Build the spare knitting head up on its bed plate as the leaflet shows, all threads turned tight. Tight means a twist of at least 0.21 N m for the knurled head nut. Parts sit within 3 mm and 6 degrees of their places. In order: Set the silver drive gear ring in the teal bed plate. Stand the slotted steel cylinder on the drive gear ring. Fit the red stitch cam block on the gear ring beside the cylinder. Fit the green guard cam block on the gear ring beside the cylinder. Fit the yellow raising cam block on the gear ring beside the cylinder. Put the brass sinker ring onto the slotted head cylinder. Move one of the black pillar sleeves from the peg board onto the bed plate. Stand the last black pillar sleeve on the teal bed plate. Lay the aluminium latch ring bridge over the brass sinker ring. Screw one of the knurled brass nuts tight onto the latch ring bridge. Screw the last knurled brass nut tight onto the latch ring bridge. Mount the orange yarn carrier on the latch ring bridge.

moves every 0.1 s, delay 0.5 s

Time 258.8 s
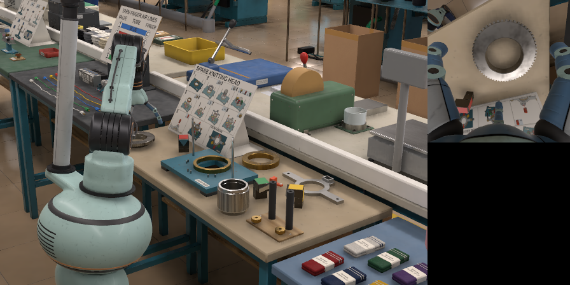C521 R424721862500600499531501595142t500406639i581547639m419547639e431628782

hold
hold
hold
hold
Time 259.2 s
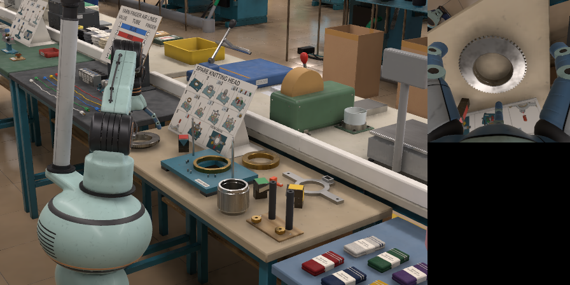C521 R424725863500600500531500595142t500406639i581547639m419547639e431630783

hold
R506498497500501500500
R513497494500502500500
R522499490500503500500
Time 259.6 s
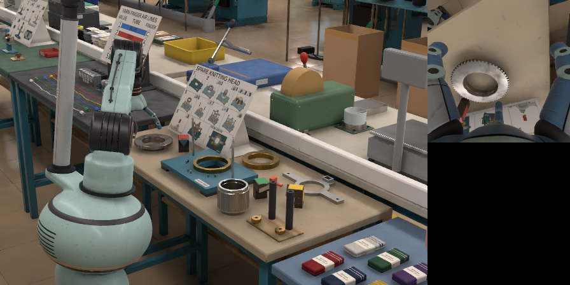C521 R424725863500600500531500595142t500406639i581547639m419547639e431630783

R526501488500504500500
R522502489500504500500
R515502493
R507502497
hold
